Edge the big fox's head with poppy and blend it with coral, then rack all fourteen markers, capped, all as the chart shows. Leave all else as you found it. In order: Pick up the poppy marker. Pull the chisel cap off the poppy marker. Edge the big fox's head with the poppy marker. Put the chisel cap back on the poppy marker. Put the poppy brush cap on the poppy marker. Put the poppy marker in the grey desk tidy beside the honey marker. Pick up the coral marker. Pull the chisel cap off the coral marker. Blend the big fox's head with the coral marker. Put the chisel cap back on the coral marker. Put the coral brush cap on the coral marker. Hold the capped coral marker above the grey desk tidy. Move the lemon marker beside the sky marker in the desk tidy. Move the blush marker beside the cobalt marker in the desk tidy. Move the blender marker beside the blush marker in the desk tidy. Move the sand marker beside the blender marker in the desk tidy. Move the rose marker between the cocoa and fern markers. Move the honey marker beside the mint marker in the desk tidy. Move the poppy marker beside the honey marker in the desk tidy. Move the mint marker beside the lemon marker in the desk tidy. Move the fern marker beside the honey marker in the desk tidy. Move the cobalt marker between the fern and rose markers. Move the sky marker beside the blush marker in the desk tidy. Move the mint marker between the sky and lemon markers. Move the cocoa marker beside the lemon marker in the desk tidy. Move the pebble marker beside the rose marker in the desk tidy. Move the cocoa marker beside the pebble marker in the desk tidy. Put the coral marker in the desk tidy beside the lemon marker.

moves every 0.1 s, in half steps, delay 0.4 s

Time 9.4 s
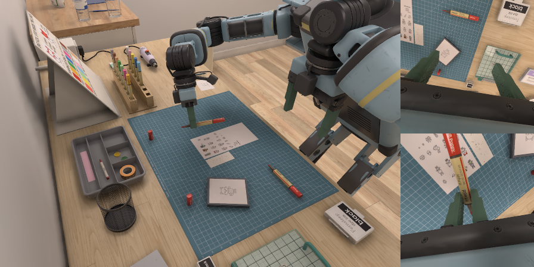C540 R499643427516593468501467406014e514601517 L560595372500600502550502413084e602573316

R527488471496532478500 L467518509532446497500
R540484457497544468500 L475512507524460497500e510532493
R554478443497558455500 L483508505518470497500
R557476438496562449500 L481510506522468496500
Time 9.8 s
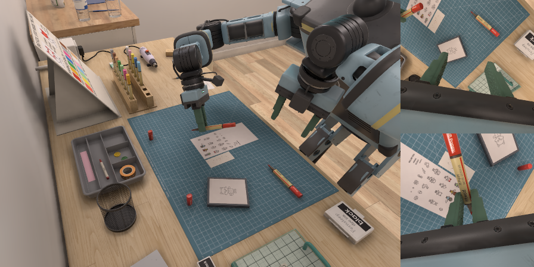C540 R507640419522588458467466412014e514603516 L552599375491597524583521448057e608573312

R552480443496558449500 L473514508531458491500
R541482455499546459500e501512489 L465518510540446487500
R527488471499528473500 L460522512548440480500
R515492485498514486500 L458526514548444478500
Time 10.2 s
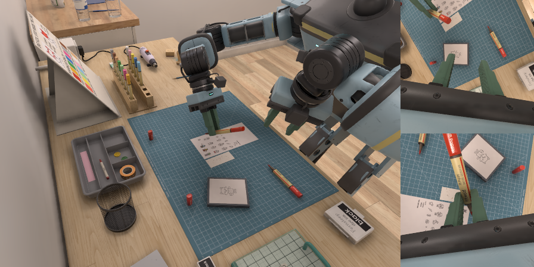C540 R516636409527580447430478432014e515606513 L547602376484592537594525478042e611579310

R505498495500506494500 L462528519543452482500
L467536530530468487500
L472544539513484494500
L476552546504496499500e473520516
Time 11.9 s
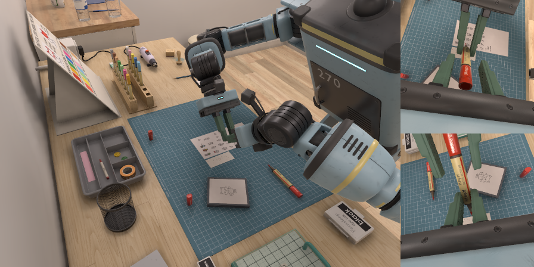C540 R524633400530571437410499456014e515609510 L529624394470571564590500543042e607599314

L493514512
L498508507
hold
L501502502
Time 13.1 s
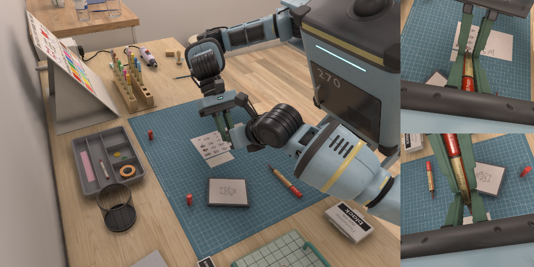C540 R524633400530571437410499456014e515609510 L526629398468571563589500545015e604601317

R500498500499502498522
hold
R500498500
R500500500500500500500
R497496505 L503492495
R494486514 L506482486
R483474528501498502504 L507478473494506502500
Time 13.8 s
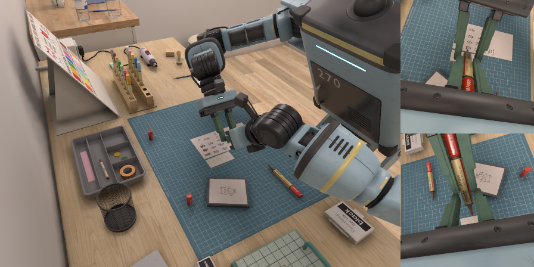C540 R524633400530571437410500457032e515609510 L526629398468571563589500545015e604601317

R470468542504494505500 L507484465482514501500
R448482550510488514500 L499498459468526503500
R424508549517480524500 L489516455451540504500
R407530547521472531500 L484526451440550503500
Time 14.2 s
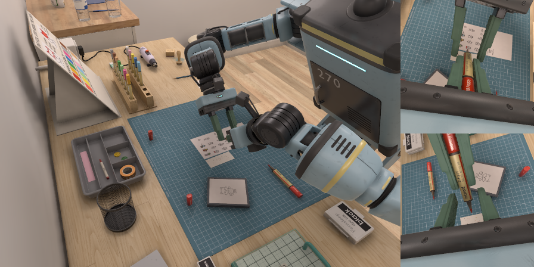C540 R523631401530571436410500457036e515608511 L526627397468571563589500545015e604601316

R396540551526466534500 L481526449438556501500
R391542554529464535500e488468474 L483526447441558496500
R390542552528462533500e489468468 L483524447444558493500
R390542552530462533500 L485526454452552491500
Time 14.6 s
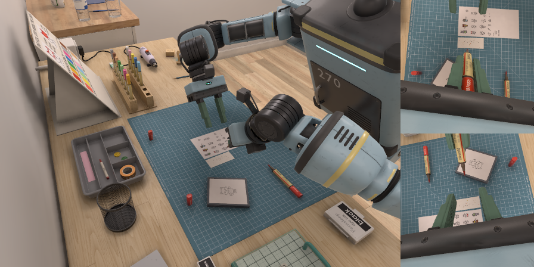C540 R513628411528578444414494449040e514603515 L526627388477583551596510526015e601594317

R391542554534460530500 L488532466464540492500
R394538551532462526500 L493538477477526494500
R406532543527466523500 L497538488
R428526533522474519500 L499528498
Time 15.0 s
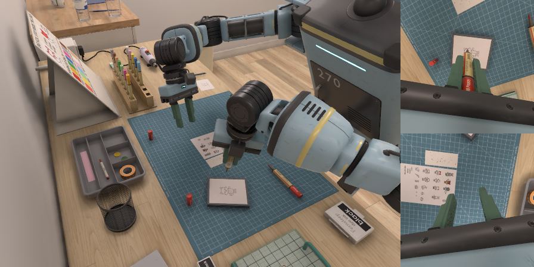C540 R490636422518593467433487427040e512597509 L523632377494598517597509479015e590586325

R452516522514484513500 L501512502500500500500
R474508512509490508500
R489504505 L501500502
hold
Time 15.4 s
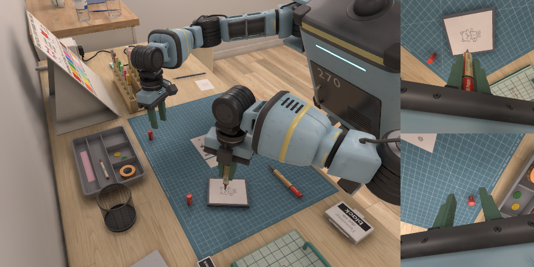C540 R468644433505600493458495409040e510594499 L521639371501600499591499459015e585585330

hold
hold
L496506509
L493512519
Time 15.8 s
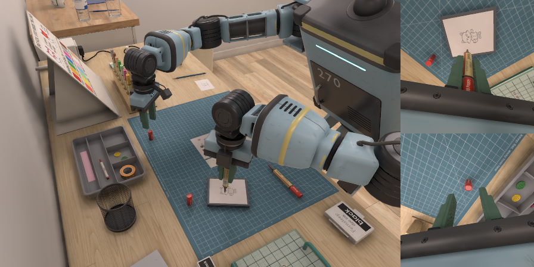C540 R461646437499600500466500406040e510593496 L521641372501600499591499459015e585586330

L493516525
L494514523
L496510514
hold
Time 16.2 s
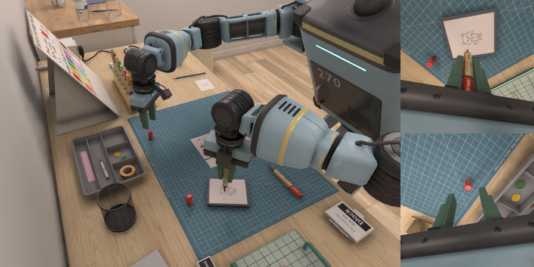C540 R461647437499600500466500406040e510593496 L520642373501600499591499459015e585586331

hold
hold
L500502500
L500506500
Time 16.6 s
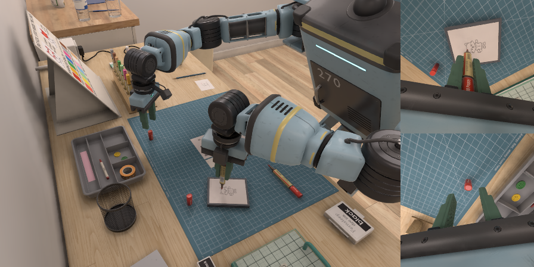C540 R461647437499600500466500406040e510593496 L519644377501600499591499459015e582588334

L500508500
L500506500
hold
L500502500
hold
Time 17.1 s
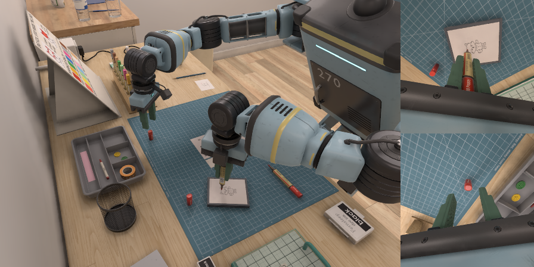C540 R461647437499600500466500406040e510593496 L519645377501600499591499459015e582588334

hold
hold
L501502504
L500502506
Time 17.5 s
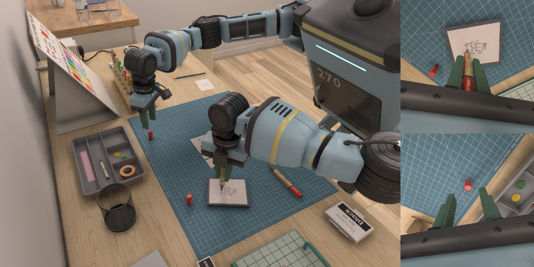C540 R461647437499600500466500406040e510593496 L519646377501600499591499459015e582589334

L500502506
L500502506
L502502506
L502502506
L499502504
L495502505
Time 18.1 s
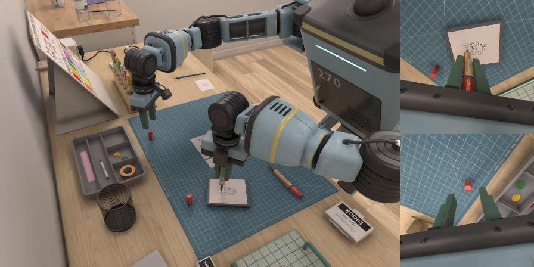C540 R461647437499600500466500406040e510593496 L519646377501600499591499459015e582589334

L494502508
L496502507
hold
L502502501
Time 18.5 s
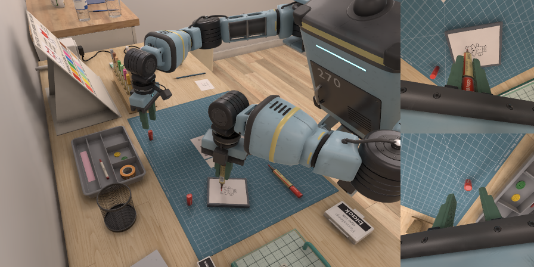C540 R461647437499600500466500406040e510593496 L519646378501600499591499459015e582589335

L506502500
L508502498
L508502498
L508502500
